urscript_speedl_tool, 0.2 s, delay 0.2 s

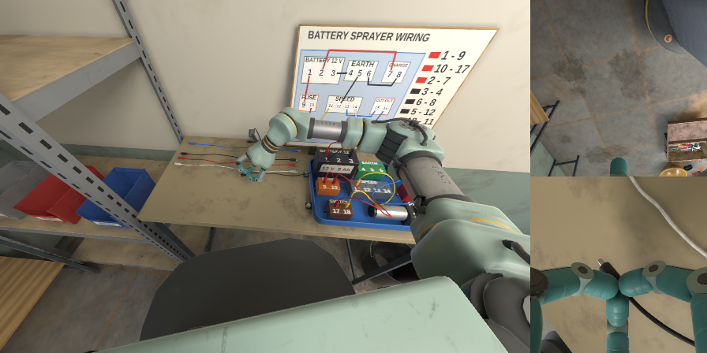R -66 485 415, -53 85 -1, 85 53 2, 4, tips 0 -9 130, 9 4 132, -9 4 132. L -410 205 49, 0 100 0, 99 0 17, 142, tips 0 82 147, 71 -41 147, -71 -41 147. Base. Head -10 50. Camera 531, 0 77 64, 100 0 0

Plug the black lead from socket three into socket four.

speedl(in_tool([0.000, 0.000, 0.000, 0.00, 0.00, 0.00]), a=5) # right
rq_move(255) # right
set_thumb([0.000, 0.000, 0.000]) # right
set_index([0.000, 0.000, 0.000]) # right
set_middle([0.000, 0.000, 0.000]) # right
speedl(in_tool([0.000, 0.000, 0.000, 0.00, 0.00, 0.00]), a=5) # left
rq_move(0) # left
set_thumb([0.000, 0.000, 0.000]) # left
set_index([0.000, 0.000, 0.000]) # left
set_middle([0.000, 0.000, 0.000]) # left
set_base([0.000, 0.000, 0.00])
set_head([0.00, 0.00])
